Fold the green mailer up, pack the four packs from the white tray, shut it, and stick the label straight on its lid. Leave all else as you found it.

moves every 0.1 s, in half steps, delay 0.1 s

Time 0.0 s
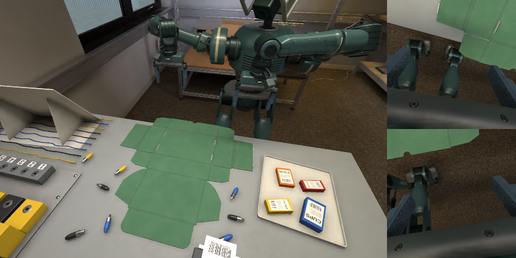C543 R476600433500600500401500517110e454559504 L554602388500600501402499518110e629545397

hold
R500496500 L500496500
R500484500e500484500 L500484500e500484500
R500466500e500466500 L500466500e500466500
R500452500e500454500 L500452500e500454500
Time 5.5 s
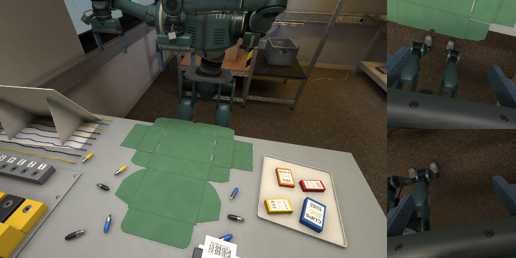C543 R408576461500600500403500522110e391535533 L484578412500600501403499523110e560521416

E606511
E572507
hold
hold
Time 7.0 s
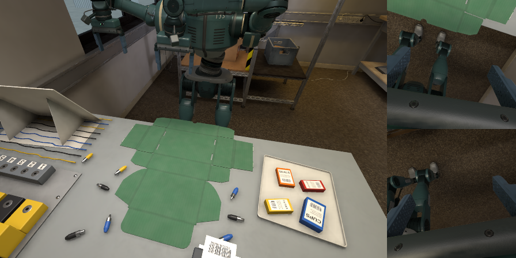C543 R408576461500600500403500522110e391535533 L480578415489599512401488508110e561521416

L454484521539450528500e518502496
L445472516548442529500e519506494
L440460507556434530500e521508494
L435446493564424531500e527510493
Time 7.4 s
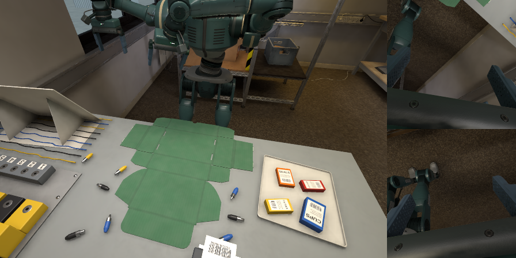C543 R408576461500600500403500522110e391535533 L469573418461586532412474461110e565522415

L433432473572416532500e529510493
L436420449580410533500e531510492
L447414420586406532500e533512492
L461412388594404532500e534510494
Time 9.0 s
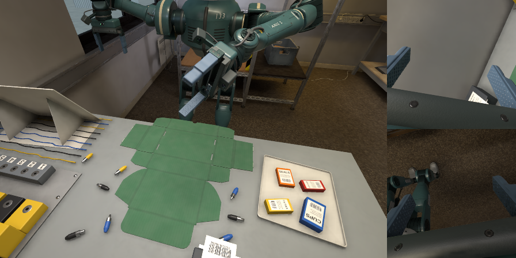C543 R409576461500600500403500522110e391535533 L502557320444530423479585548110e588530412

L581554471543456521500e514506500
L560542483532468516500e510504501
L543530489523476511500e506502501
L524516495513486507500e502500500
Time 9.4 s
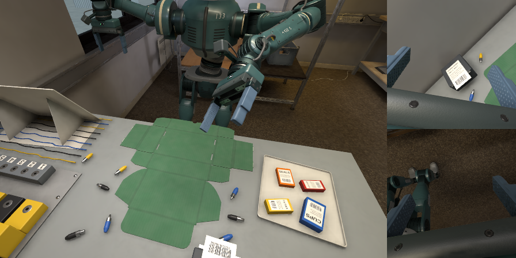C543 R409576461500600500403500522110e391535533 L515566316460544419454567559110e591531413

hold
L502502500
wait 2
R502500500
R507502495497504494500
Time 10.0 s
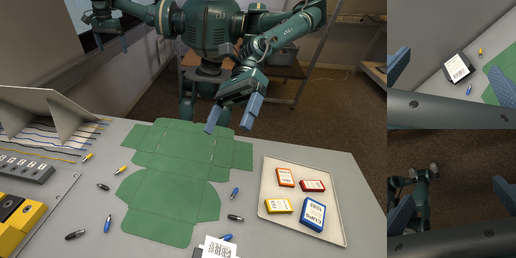C543 R409576461500600500403500522110e391535533 L517567316462545419452565559110e591531413

R519506486494510485500
R531508474491518473500
R544506463488526461500
R557500453488534449500
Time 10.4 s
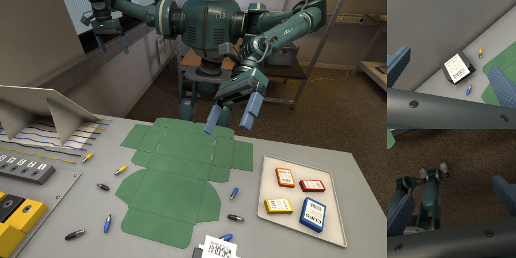C543 R413578457514599495406515531110e390539532 L517567316462545419452565559110e591531413

R568490440489542437500
R576476427491550424500e488546481
R577458417498556414500e487554475
R574438407507558403500
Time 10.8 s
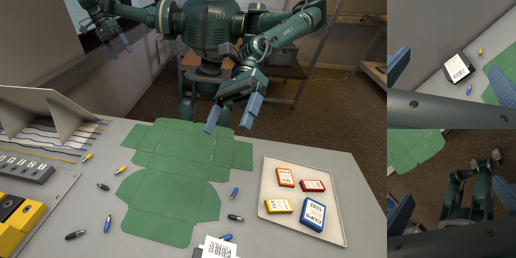C543 R428574444553582478438556555110e387548528 L517567316462545419452565559110e591531413

R563420396518560393500
R546406388531560384500e492550451 Le500500500
R523400381542554376500e494544446
R502400373554550373500e497538438
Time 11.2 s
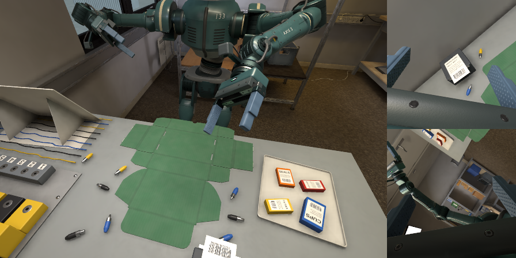C543 R440554419585523453528556578110e385559518 L516567316462545419452565559110e591531413

R482416363567542368500e500538432
R468436357575534367500e505530419
R459464352582528370500e509522418
R461494349586522371500e513514418
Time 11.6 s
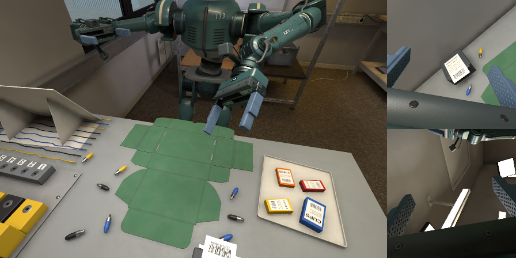C543 R435542394573482434562478575110e386566502 L517567316462545419452565559110e591531413

R467524353588520375500e517504416
R478552360589518383500e521498417
R490570374586518392500e523486421
R502584393583520402500
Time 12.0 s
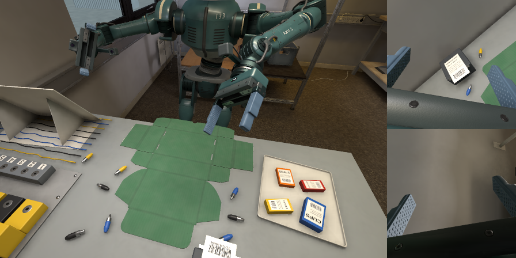C543 R430548364543481412514405528110e390565484 L517567316462545419452565559110e591531413

R510592412581522414500e528478430
R515592434574524425500e529476436
R517586452565526434500e528470444
R516578468558526445500e527468451
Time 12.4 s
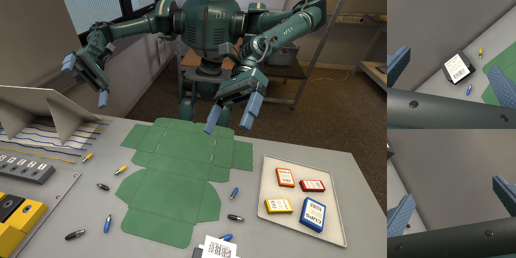C543 R432567348525513404456413477110e396559471 L517567316462545419452565559110e591531413

R514566478549526456500e524468461
R513554488542524465500
R509542495533520474500e519480476 Le500498500
R506530499524514483500e514480482
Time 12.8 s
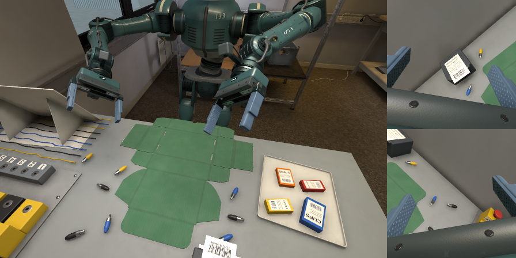C543 R435580344516538409427442463110e401554464 L517567316462545419452565559110e591531413

R502518500515510490500
R502508502507504495500
hold
hold
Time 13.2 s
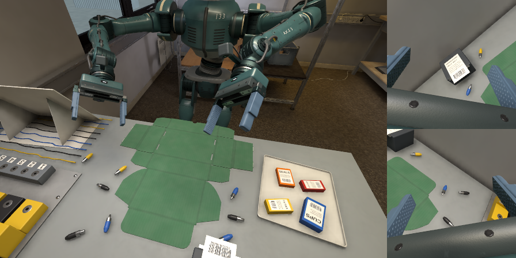C543 R436583344513546412421451462110e402553462 L517567316462545419452565559110e591531413

R498506502502504500460 L504510504504496502460
R492540517517518490460 L522556516521482506460
R487580532532534480460 L542606531538466512460
R484602540538542478460 L553632538546458515460e515532494
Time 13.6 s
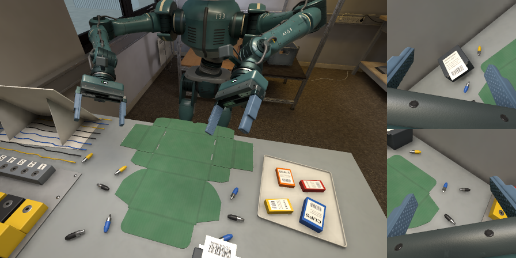C543 R435588346508552415416457465094e402555462 L520574318467551421445558560091e593534412

R485604544539544475460 L555636542548454517460e511530495
R485602546539546475463 L555634544550456514466e507534493
R483602548541546475500 L554634546550456514500e505540493
R485604548541546475500 L554634546550454516500e505548493
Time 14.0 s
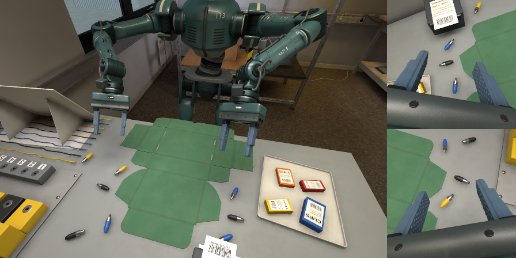C543 R431610356494574433403480487058e404559460 L531602328484574435421530554055e595541411

R487602548539544475500 L552634546550454516500e503554494
R489600548540544477500 L550630547548456517500e504556496
R489594548538542478500 L547624545546458515500e500558496
R493558531524526485500 L531578529529474509500
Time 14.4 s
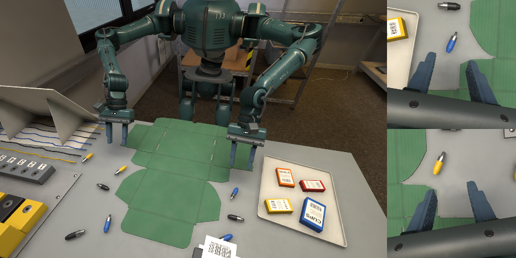C543 R429631366491591460401497516044e408566457 L542629338492591460405505531043e595553410

R497520510509510495500
R500500502 L500500502
hold
R502502498500500500460 L498504500500500500460
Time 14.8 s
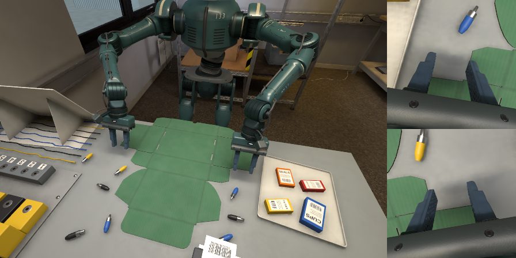C543 R428636369492594467403500524044e409567456 L544636340492594467403500523043e596555410

R511518495500500500460 L490518501500500500460
R523536491500498500461 L484534502500500500460
R529548491 L480546502500500500467
R525544491500500500500 L482544502
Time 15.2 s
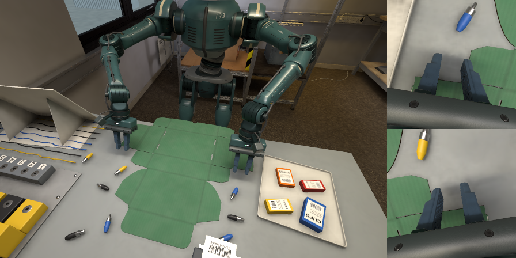C543 R431641367492594467403500523017e412570454 L542641341492594467403500523019e592559409

R516534496 L486534502
R506524499 L496524500
R500522500 L498520500
R502530500 L498522500
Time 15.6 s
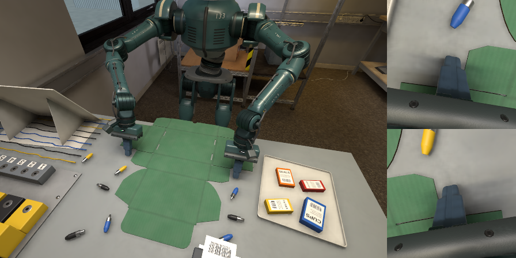C543 R434645367492594466403500523000e415573452 L540647341492594466403500523000e590562409

L498524500
hold
hold
R505520506e498498500 L499516508
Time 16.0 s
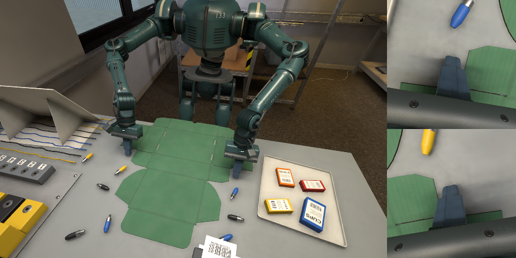C543 R434645367491594466403500523000e415573452 L540647341492594466403500523000e590562409

R509510509 L498510518
R513506509 L492508521
R519506508 L488508519e492492497
R521508504 L484508516e485496496
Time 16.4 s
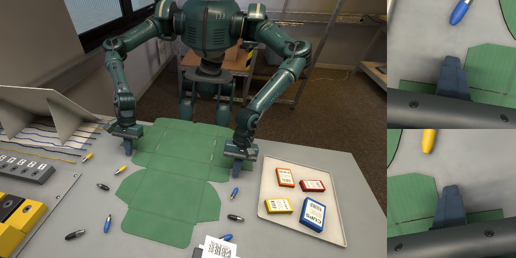C543 R435645367491594467403499524000e414571452 L539646343493594465403501523000e591560409

R520508500 L483508512
L485508508
hold
hold
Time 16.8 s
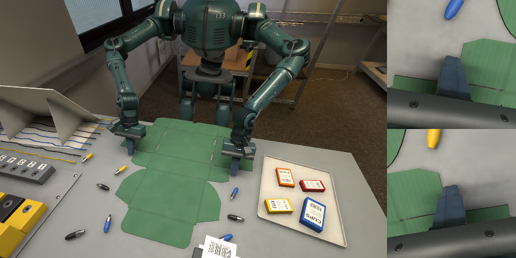C543 R437645367491594467403499524000e415571452 L538646344493594466403501523000e590560409

hold
R510500499 L493502505
R510492499 L491494505
R508482497 L492484503
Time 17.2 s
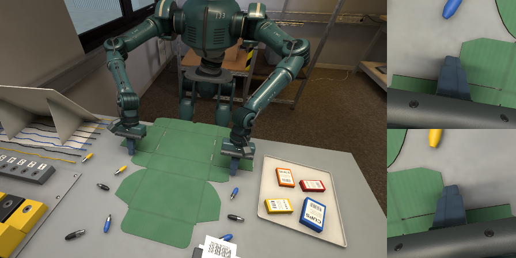C543 R437645367491594467403499524000e415571452 L537646344493594467403501523000e590559409

R512474497 L490474503
R516468496 L486468504
R520464496 L481464506
R524462495 L475462507
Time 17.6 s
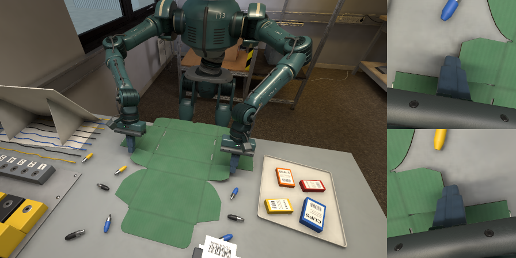C543 R438639367491594467403499524000e415568452 L536640344493594466403501523000e590556409

R528462495 L473464509
R531466492 L469468510502502502500
R535470492 L465472510
R539476492 L461476510
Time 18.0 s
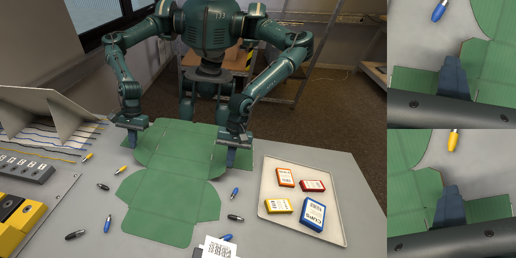C543 R443631366491594467403499524000e416565450 L531633346493594467403501523000e589553408

R541484491 L459482511
R543492491 L457494511e473492497
R545502489e524498483 L457504513e471496493
R549516488e530500480 L453516513e467504494
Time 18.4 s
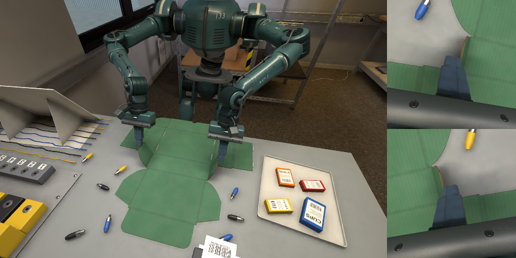C543 R451628364492594467403500524000e420564447 L523630348493594467403500523000e584551408

R549522488 L453516509e461506496
R551522488 L449522514
R553526488 L445526514
R549536488 L451538512
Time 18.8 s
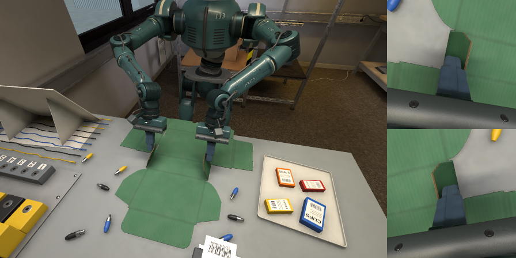C543 R462633361492594467403500523000e428566442 L513634350493594467403501523000e575554407

R543546489 L457546509
R527548493 L470548505
R518542496 L482542504
R508526499 L492526503
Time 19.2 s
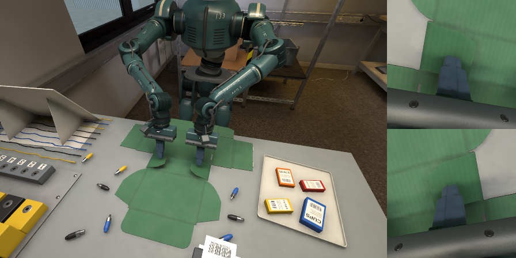C543 R468642360492594467403499523000e435572440 L506644352493594467403501523000e568560407

R502508500 L498508500
R494484501 L506486499
R486462504 L516462498
R469446508 L531446492e536460496
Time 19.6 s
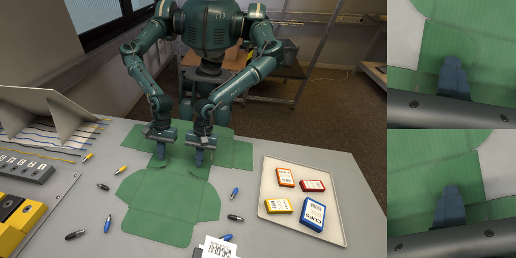C543 R467640360492594467403500523000e434571441 L507641351492594467403500524000e570559407

R457448511e455468515 L543448489
R449458512e454472519 L551458486
R451468512e458476519 L549468486
R467482508 L531484492
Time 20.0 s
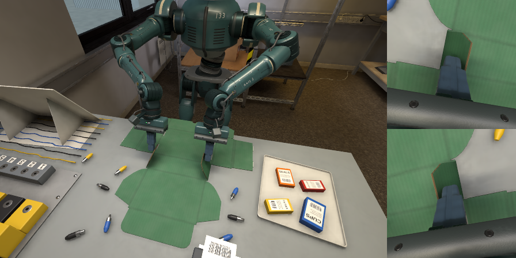C543 R458630362492594467403500523000e424565444 L517632349492594467403500523000e579552407

L512494499
hold
hold
hold
hold
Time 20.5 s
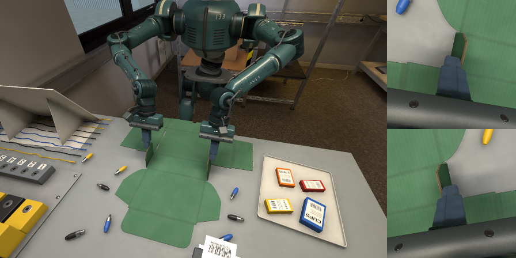C543 R456629363492594467403500523000e423564445 L518631349492594467403500523000e580552407

R493478525509522495500 L516478514512478501500
R490458553521546488500 L527458529525454503500
R506464572522556481500 L514462537531442511500
R529488581520560480500 L490486539536440518500e494502499
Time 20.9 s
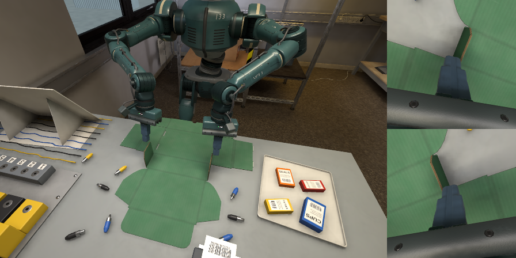C543 R456624372492597479412503547000e420562446 L522625354496598479400496497000e582549408

R548510587518562478500 L470508540537438524500e485514496
R559518592515562476500 L458516539535436526500e490524497
R569528597515562474500 L446524540535434528500e490532499
R573532594513560474500 L440528537534436530500e496534500
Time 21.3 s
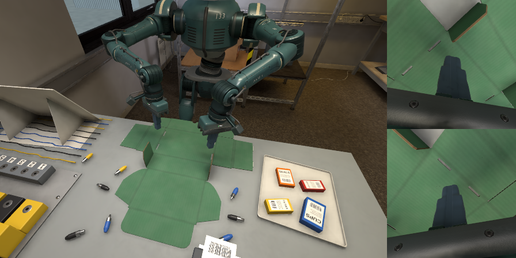C543 R467627390502600491442508581000e415565450 L513627362483599500415485450000e580553407

R575536594513560474500 L438532535534436532500e502538502
R575534594511562475500 L437530533534434532500
R577534594511564473500 L437528533534434532500
R577536594513562472500e487542526 L439528533532436531500
